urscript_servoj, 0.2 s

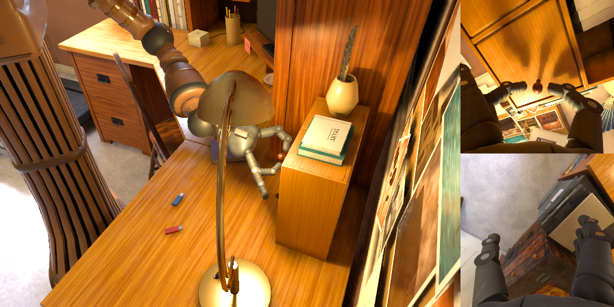R joints 53 0 61 0 -114 -90, 699 -237 354, 0 0 -100, 0 100 0, 126, tips 0 -75 145, 23 74 147, 0 74 147, -23 74 147. L joints -10 41 85 -49 -41 -21, 543 671 253, 70 69 -17, -55 68 49, 31, tips 0 25 129, 23 -103 129, 0 -23 131, -23 -103 129. Torso joints 917. Camera 1078 364 816, -71 22 -67, 33 94 -4
servoj([0.9194, 0.0005, 1.0730, 0.0002, -1.9923, -1.5711]) # right
rq_move(0) # right
set_thumb([0.000, -0.075, 0.145]) # right
set_index([0.023, 0.074, 0.147]) # right
set_middle([0.000, 0.074, 0.147]) # right
set_ring([-0.023, 0.074, 0.147]) # right
servoj([-0.1711, 0.7089, 1.4876, -0.8573, -0.7144, -0.3591]) # left
rq_move(193) # left
set_thumb([0.000, 0.025, 0.129]) # left
set_index([0.023, -0.103, 0.129]) # left
set_middle([0.000, -0.023, 0.131]) # left
set_ring([-0.023, -0.103, 0.129]) # left
set_torso([0.917])

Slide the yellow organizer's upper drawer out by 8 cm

servoj([-0.1595, 0.7085, 1.4702, -0.8583, -0.7021, -0.3586]) # left
rq_move(194) # left
set_index([0.023, -0.102, 0.129]) # left
set_ring([-0.023, -0.102, 0.129]) # left
